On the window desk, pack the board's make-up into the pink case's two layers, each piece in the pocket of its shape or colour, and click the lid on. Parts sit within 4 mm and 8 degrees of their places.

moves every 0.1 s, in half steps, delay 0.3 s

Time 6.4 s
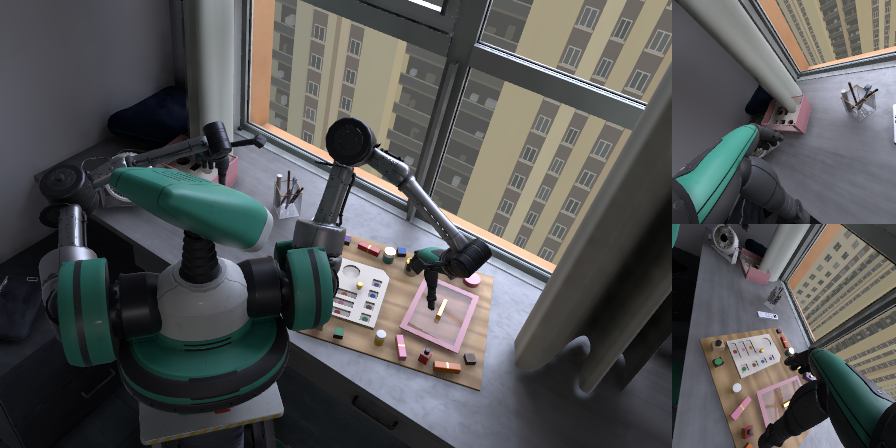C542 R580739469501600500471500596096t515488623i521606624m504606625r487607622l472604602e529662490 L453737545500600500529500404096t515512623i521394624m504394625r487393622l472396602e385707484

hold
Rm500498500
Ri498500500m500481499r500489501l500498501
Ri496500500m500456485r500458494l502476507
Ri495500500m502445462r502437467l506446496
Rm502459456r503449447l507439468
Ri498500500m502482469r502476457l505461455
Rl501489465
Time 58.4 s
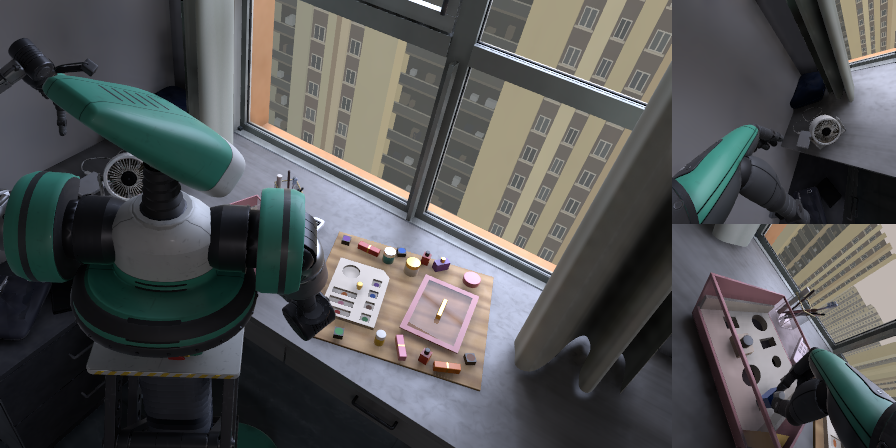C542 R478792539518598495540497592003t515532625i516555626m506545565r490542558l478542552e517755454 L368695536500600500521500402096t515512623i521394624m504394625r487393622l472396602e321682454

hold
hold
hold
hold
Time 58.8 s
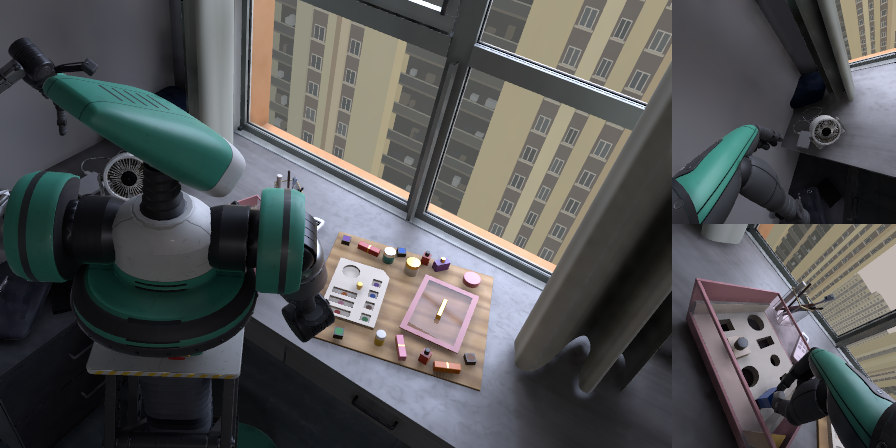C542 R479792538512599494544500590003t515532625i516555626m506545565r490542558l478542552e517756453 L368695536500600500521500402096t515512623i521394624m504394625r487393622l472396602e321682454

R500502500496500498500
R500504500494498494500
R500508502
R500510502
R500512500
R500516498
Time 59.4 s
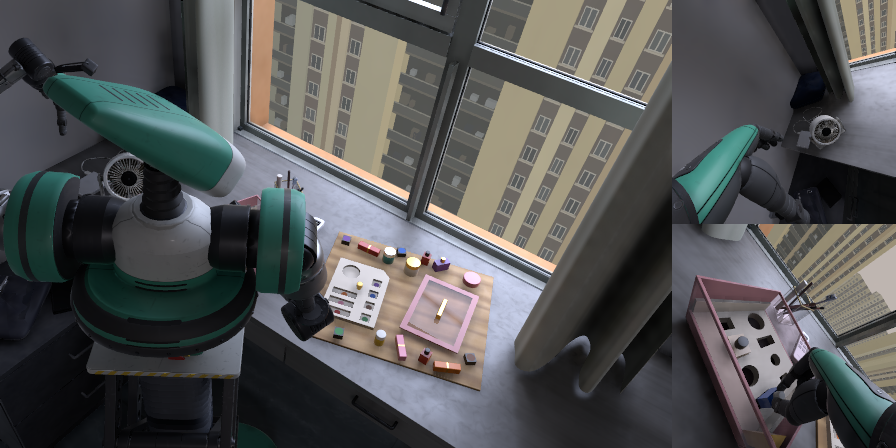C542 R479793538515599492543501590003t515532625i516555626m506545565r490542558l478542552e516755455 L368695536500600500521500402096t515512623i521394624m504394625r487393622l472396602e321682454

R502518498
hold
Ri501495498r499501499
R504516498
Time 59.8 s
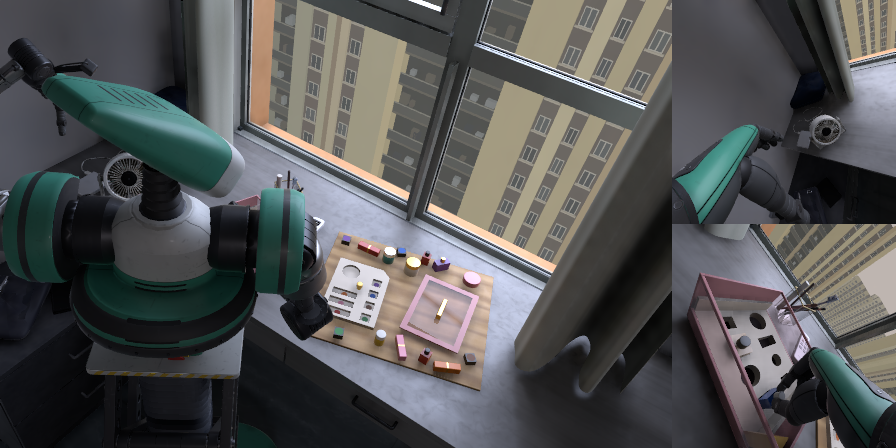C542 R478793539515599493543500590003t515531625i516554626m506545565r490542558l478542552e516755455 L367695535500600500521500402096t515512623i521394624m504394625r487393622l472396602e321682454

hold
R502508498
R500494500498500500500
R500486500500500502500
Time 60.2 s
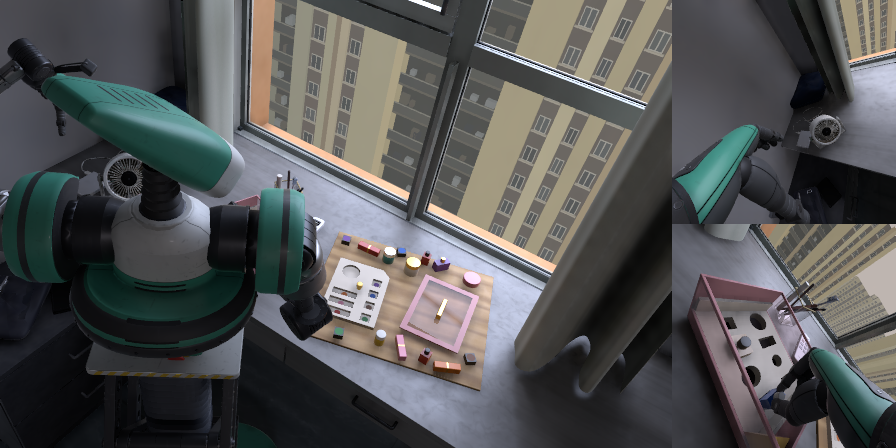C542 R478793539515599493543500590003t515531625i516554625m506545565r490542557l478542552e516755455 L367695535500600500521500402096t515512623i521394624m504394625r487393622l472396602e321682454

R502486502502504504500
R504492498502506504500
R502496498502504504500
hold
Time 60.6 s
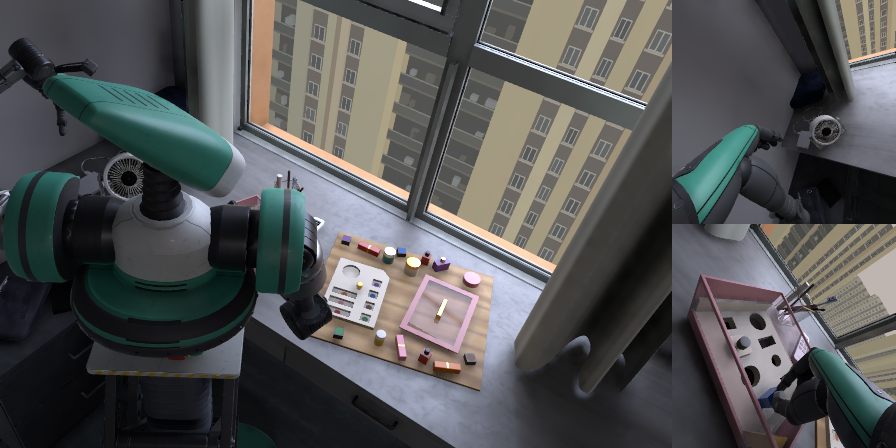C542 R478792539515599492543501590002t515533625i516556626m506545565r490542557l478542552e516756455 L368695536500600500521500402096t515512623i521394624m504394625r487393622l472396602e321682454

hold
hold
hold
hold
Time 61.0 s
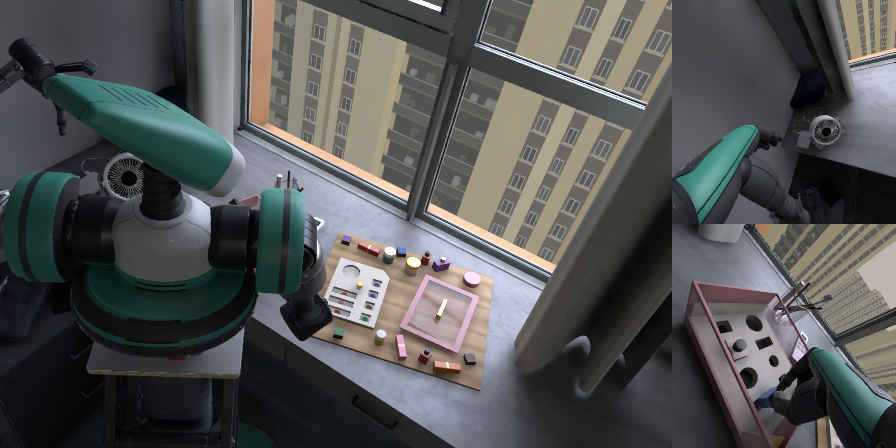C542 R479791539512599493545501589002t515533625i516556626m506545565r490542557l478542552e516756454 L368695535500600500521500402096t515512623i521394624m504394625r487393622l472396602e321682454

R500502498
hold
hold
hold
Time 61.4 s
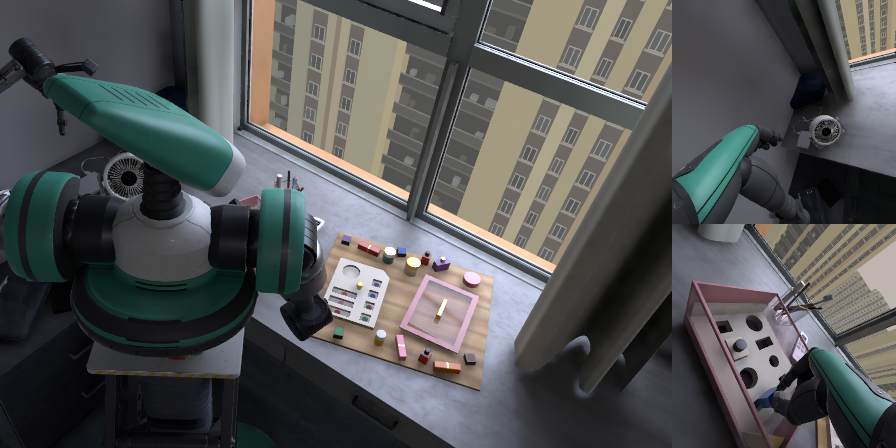C542 R479791539512599493545501589002t515533625i516556626m506545565r490542557l478542552e516756454 L368695536500600500521500402096t515512623i521394624m504394625r487393622l472396602e321682454

R500504500500498498500
R500508498498498496500t501509497
R500512498
R498512500
R500514500
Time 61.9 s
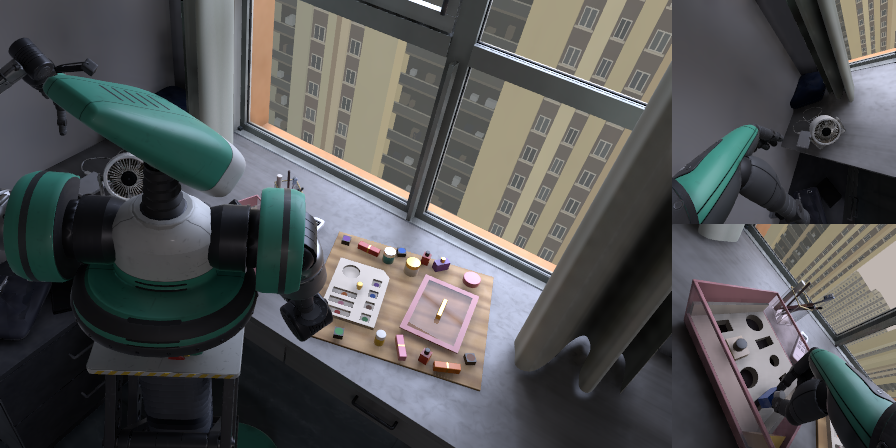C542 R479792539513599493545500589002t515533625i516556626m506545565r490542557l478542552e516756454 L368695536500600500521500402096t515512623i521394624m504394625r487393622l472396602e321682454

R500518498
hold
hold
hold
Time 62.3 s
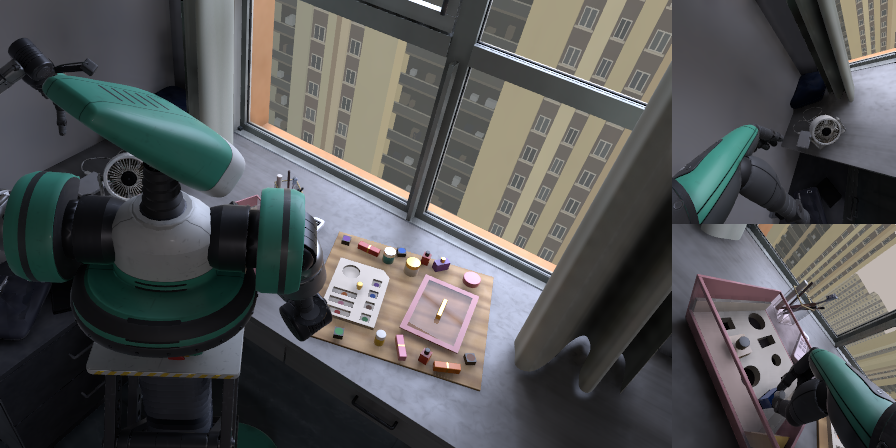C542 R478793539514599493544500590003t515532624i516555626m506545565r490542557l478542552e516756454 L367695535500600500521500402096t515512623i521394624m504394625r487393622l472396602e321682454

R502502498498500500500
R500488498500500500500
R500486498506502502500
R502488496510504505500e511498493
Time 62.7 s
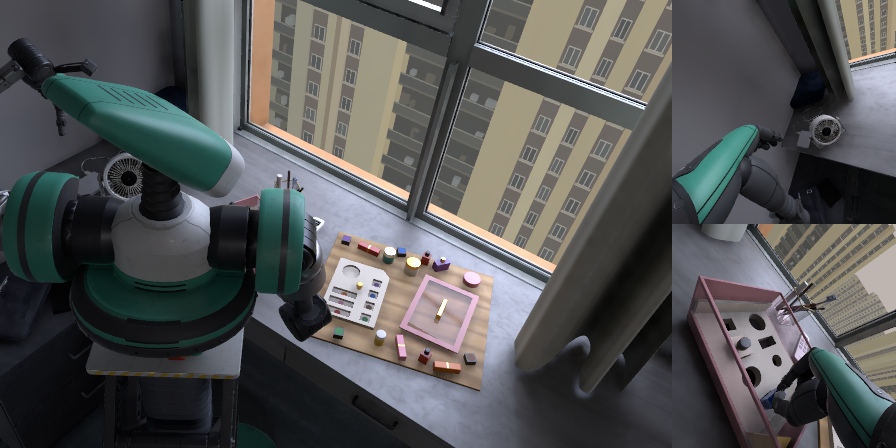C542 R478793539514599494544499590003t515532624i516555625m506545565r490542557l478542552e515756454 L367695535500600500521500402096t515512623i521394624m504394625r487393622l472396602e321682454

R502494496508504503500
hold
hold
hold
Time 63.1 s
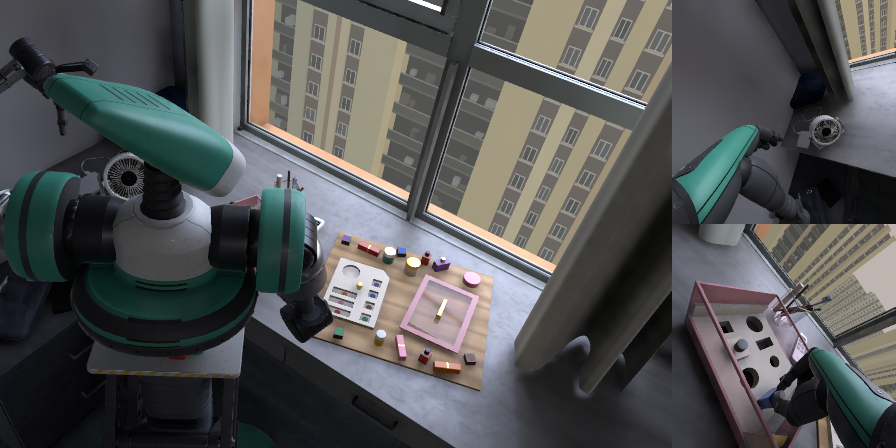C542 R478791538512599497546497589002t515533624i516556626m506545565r490542557l478542552e517756453 L368695536500600500521500402096t515512623i521394624m504394625r487393622l472396602e321682454

R502506500496498500500
R504512500
R504514500496498500500
R502514500
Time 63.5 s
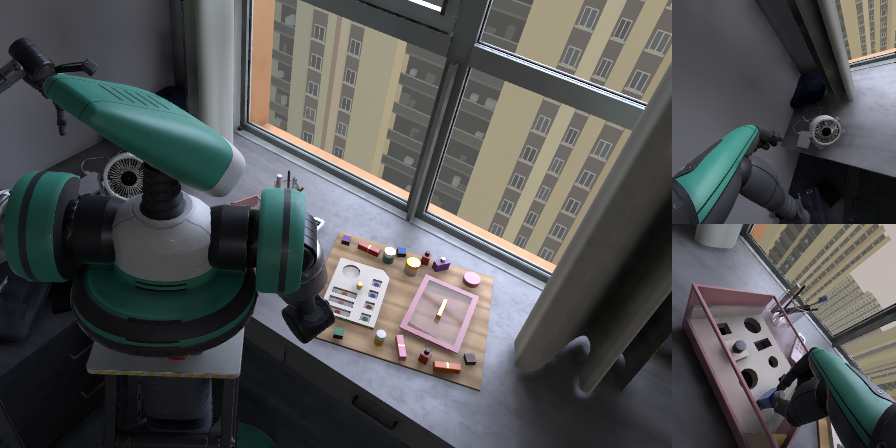C542 R478791538513599497546497589002t515533624i516556626m506545565r490542557l478542552e517756453 L368695536500600500521500402096t515512623i521394624m504394625r487393622l472396602e321682454

R500514502
R500518500
hold
R504518498
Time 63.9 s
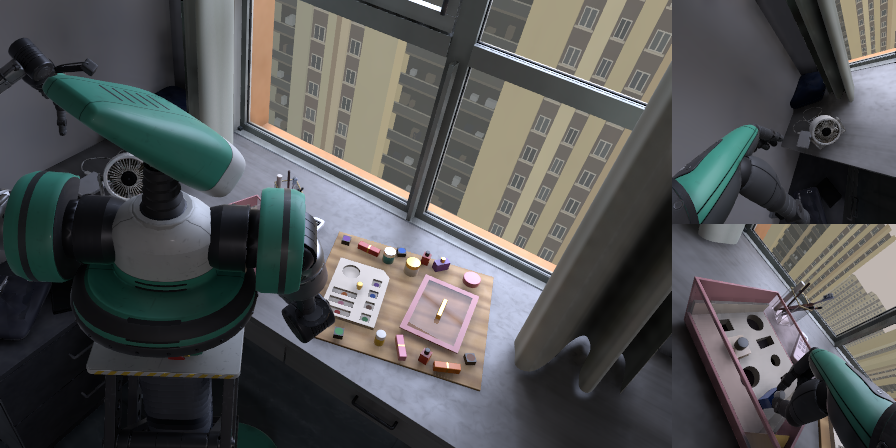C542 R478793539513599496545498589002t515532624i516555626m506545565r490542557l478542552e517756453 L367695535500600500521500402096t515512623i521394624m504394625r487393622l472396602e321682454

hold
hold
Rt500509498i501493498
R504508498498500500500
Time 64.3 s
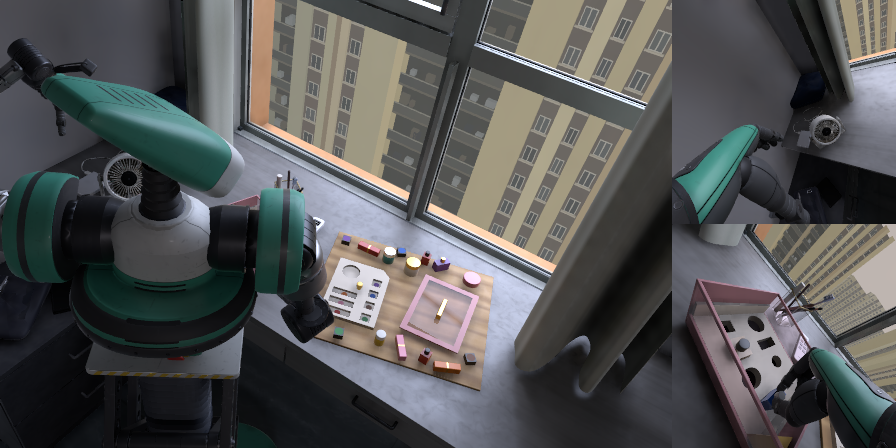C542 R478793539513599497545497589003t515531624i516554625m506545565r490542557l478542552e517756453 L367695535500600500521500402096t515512623i521394624m504394625r487393622l472396602e321682454

R500492500
R500482500502502504500
R504482496507508515500
R507492492507510517500t502507498i501495498r500500501
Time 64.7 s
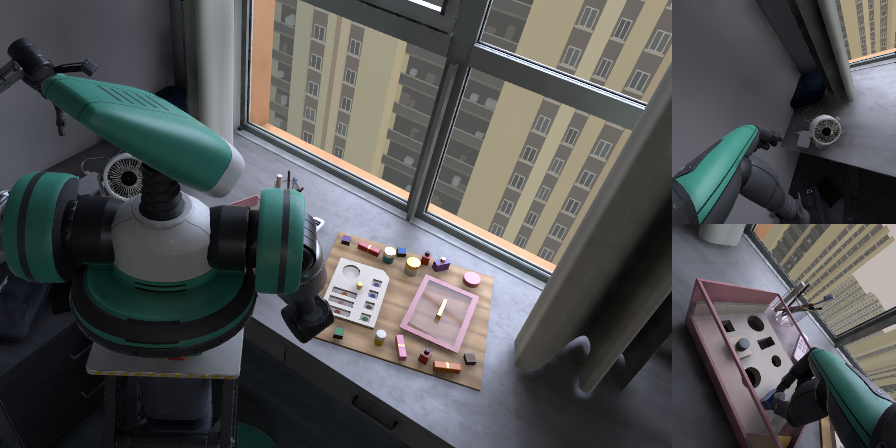C542 R478793539513599496545498589003t515531625i516554626m506545565r490542557l478542552e517756453 L367695535500600500521500402096t515512623i521394624m504394625r487393622l472396602e321682454

Rt502506499i501496499m500499502l501499501
Rr500499502l501499502
Ri501495498m500499502
Rt500505499r500499502
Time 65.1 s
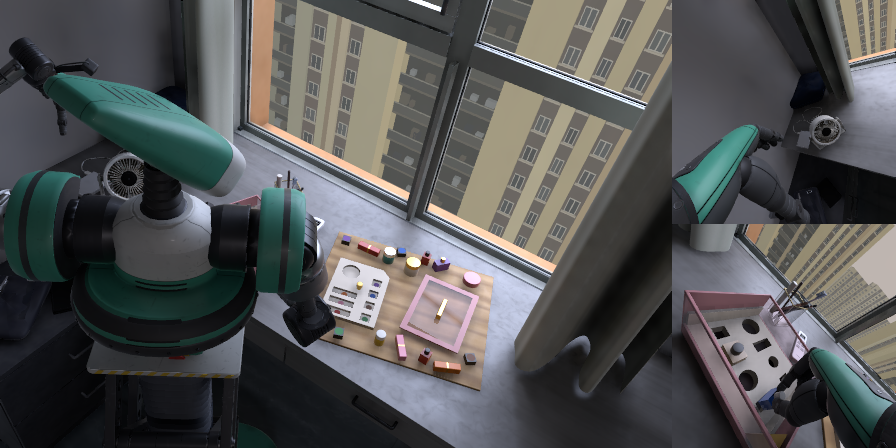C542 R479791538504600499549498587003t515532625i516555626m506545565r490542558l478541553e518756450 L368695535500600500521500402096t515512623i521394624m504394625r487393622l472396602e321682454

hold
R498500498498498496500
R498500498497496492500
R498502500497496492500
